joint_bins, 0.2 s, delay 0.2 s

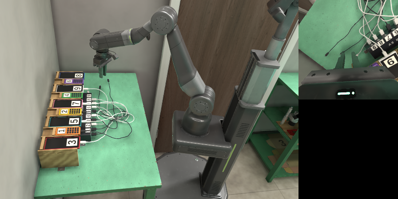R joints 12 42 69 0 69 9, 601 -185 132, 0 1 -100, 37 93 0, 21. Torso joints 357. Camera 335 990 895, -1 -79 -61, -99 -7 11

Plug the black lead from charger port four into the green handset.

142 140 117 129 127 161 48 128
